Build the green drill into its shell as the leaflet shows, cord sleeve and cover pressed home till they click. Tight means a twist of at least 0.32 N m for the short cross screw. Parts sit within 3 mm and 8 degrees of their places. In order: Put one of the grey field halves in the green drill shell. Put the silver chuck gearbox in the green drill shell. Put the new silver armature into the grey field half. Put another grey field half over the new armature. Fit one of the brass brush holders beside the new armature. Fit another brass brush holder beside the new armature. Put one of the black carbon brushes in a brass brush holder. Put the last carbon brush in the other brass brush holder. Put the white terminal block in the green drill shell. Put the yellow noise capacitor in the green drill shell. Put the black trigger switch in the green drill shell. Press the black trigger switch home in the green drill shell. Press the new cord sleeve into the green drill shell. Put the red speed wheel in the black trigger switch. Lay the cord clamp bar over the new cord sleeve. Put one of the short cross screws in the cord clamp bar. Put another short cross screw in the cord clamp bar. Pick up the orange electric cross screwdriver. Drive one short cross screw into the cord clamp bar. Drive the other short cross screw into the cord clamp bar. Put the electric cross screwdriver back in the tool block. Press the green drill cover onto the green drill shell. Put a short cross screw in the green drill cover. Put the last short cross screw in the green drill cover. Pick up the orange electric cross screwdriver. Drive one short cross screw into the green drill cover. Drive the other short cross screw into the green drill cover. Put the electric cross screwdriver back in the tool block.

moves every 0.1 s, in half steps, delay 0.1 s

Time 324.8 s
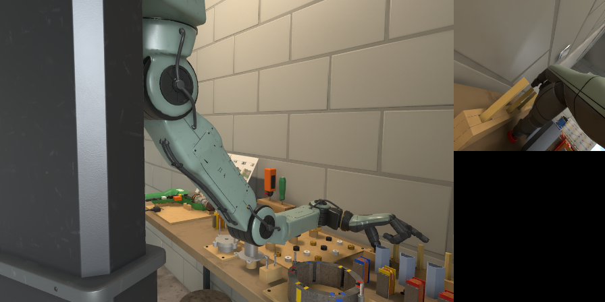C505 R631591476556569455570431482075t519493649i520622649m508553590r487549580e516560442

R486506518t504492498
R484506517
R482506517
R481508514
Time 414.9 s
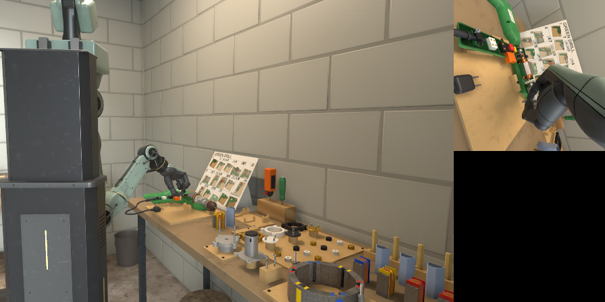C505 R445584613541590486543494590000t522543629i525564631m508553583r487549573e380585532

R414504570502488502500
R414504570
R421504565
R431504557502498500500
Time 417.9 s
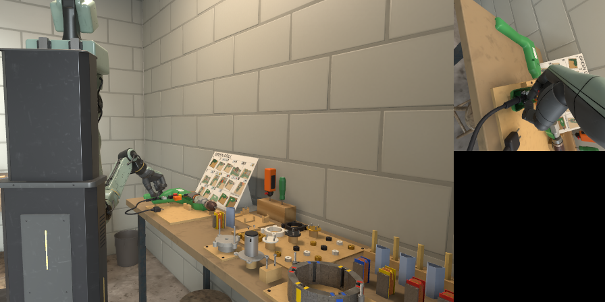C505 R415592638542590490534495594000t522543629i525564631m508553583r487549573e376584541

Rm500500501
Rt500498500i500502500
hold
Rt500496500i499504500
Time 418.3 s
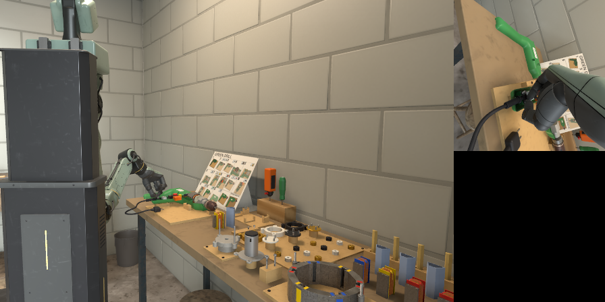C505 R415592638542590490534495594000t522542629i525565631m508553583r487549573e376584541

Rt500494500i498510500m500500502r500500502
Rt500494500i498511500m500500503r500499504
Rt500497500i499507500m500499504r500499505
Rt500501500i500502500m500500503
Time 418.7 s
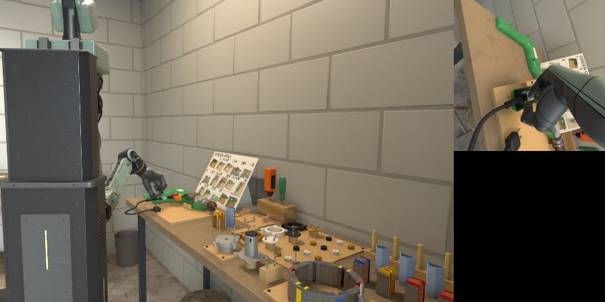C505 R415592638542590490534495594008t522536629i524574631m508552585r487549575e376584540

Rm500500503r500500502
hold
Rr500500501
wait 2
R500490500
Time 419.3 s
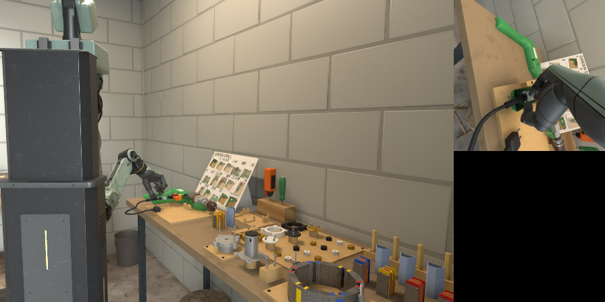C505 R415592638542590490534495594008t522537629i524576631m508552589r487548580e376584540

R502478498
R513468497
R526464493
R543464491
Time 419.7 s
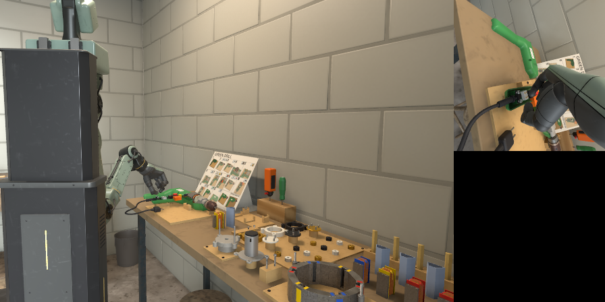C505 R417587637542590490534495594008t522537629i524576631m508552589r487548580e377583543

R552468486
R541478488
R526486493
R511494498
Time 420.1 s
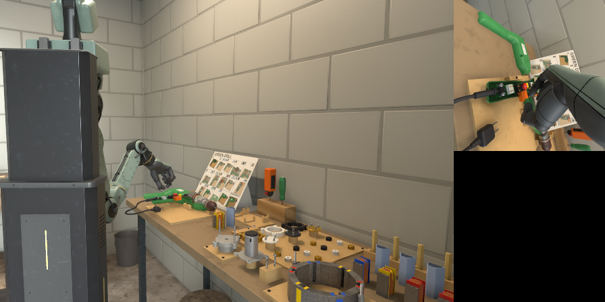C505 R426581635541590490534495594008t522537629i524576631m508552589r487548580e380582546

R502498500
hold
hold
Rt500499501i500501502m500500501
Rt501492509i499511512m499501513
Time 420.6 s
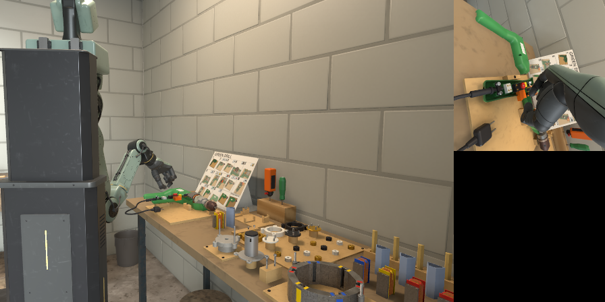C505 R427580635542590490534495594008t522537629i524576631m508552589r487548580e380582546

Rt500474519i500528519m498514538
Rt501463518i504539515m499549555
Rt500461508i507534505m501563545
Rt497475500i507518499m502556520
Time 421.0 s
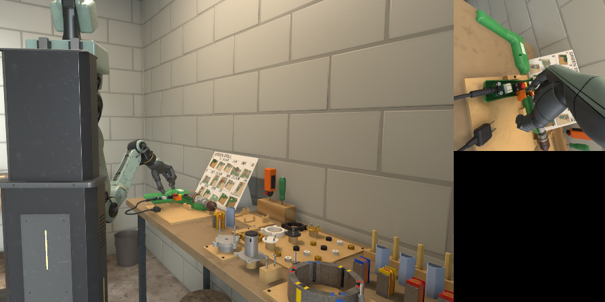C505 R427580635542590490534495594073t523505649i525613651m506581641r487548580e380582546

Ri504507498m502531502
hold
hold
Ri500501500
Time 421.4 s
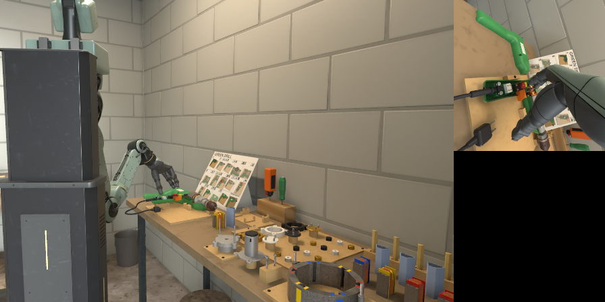C505 R427580635542590490534495594115t520487648i531625649m508625650r487548580e380582546

R509498498500498498500t500503501i500494501m500496500
R522496494499494496500t500506501i500489501m500492500
R544492487495488493500t500509501i500488500m500489500
R572488480494482489500t500510500i500490499m500489500
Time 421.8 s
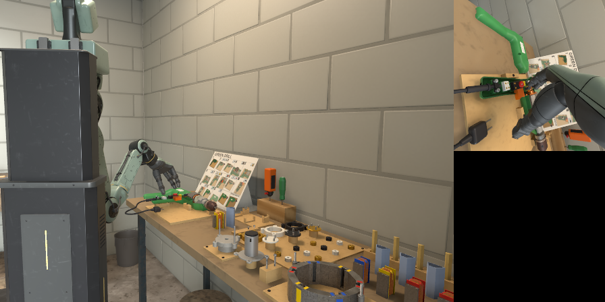C505 R431579634544589490531495595106t520492649i530616650m508619649r487548580e381582546

R589486476495478487500t500510500i500490500m500489501
R596484473495476485500t500510499i500490500m500489500
R598484471497476483500t500511500m500489500
R598484471498476481500t500511500i500495500m500495500
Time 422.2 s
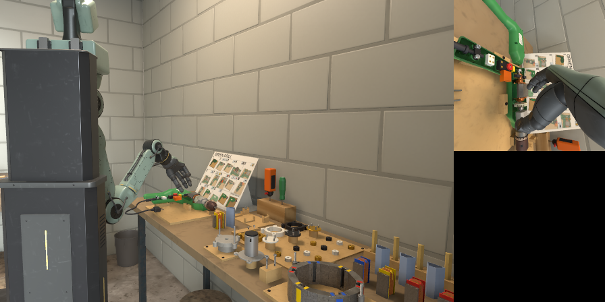C505 R451576629555584495514497599080t520505649i530603650m508605650r487548580e386582544

R598484471498476481500t500505500i500495500m500495500
R596484471498476481500t500504500m500496500
R598484471500476482500t500501500i500499500m500499500
R598484471500476482500t500504500i500498500m500498500r500500498
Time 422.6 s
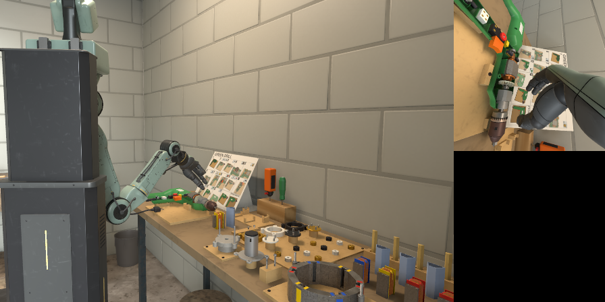C505 R473572623565575506494498600066t520513649i530598650m508598650r487548580e393581543

R598486469499476484500t500502500i500499500r500500501
R598486469502476482500t500503500i500498500m500498500r500500499
R598484469504476482500t499500500i500501500r500500501
R598484469504476482500i500501500
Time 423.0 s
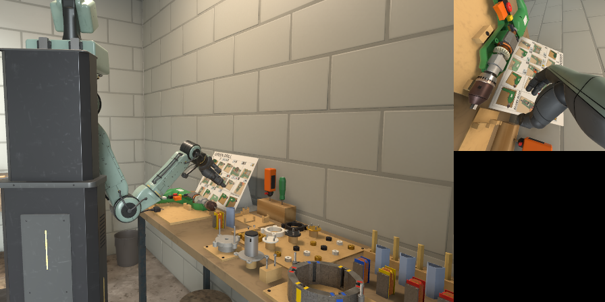C505 R496569617572566519475499597062t520516649i530596650m508597650r487548579e404579541

R598486471504476482500t500499500
R598486471506476483500t500499500
R598484469506476483500
R596484469505478485500
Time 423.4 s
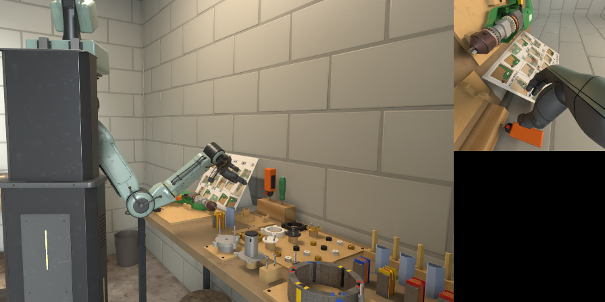C505 R518565611575555536457499590063t519515649i530597650m508597650r487548580e419573539

R579488476507482487500
R555492483504486491500
R530496492501492494500
R511496498
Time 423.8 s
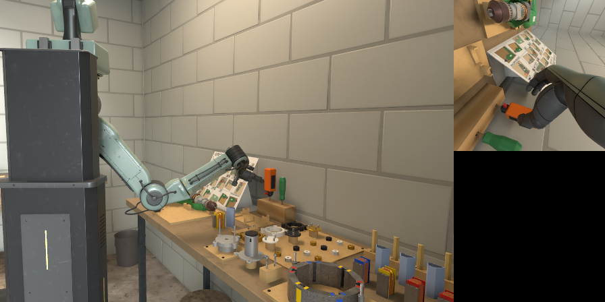C505 R534562607574548548446500584063t519515649i530597650m508597650r487548580e433566536

hold
hold
hold
hold
hold
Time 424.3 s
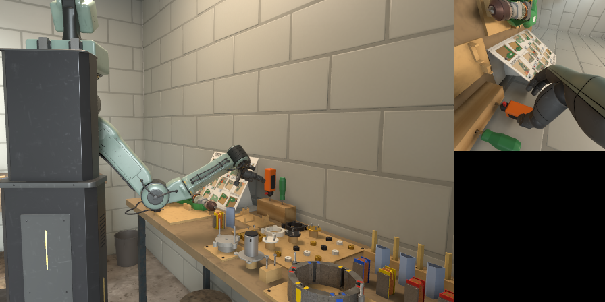C505 R534562607574547548445500584063t519515649i530597650m508597650r487548580e434565536

hold
R509502506
R519504514
R530506521
R537508526
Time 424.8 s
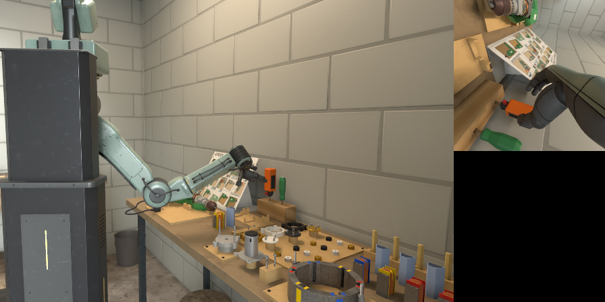C505 R537562609574547548445500584063t519515649i530597650m508597650r487548580e436563537

R536504524
R528504520
R525504517
R525504517
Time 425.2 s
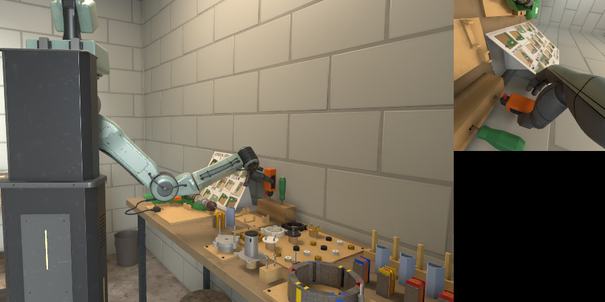C505 R545564614574547548445500584063t519515649i530597650m508597650r487548580e441558540

R523504515
R518502512
R509502506
hold
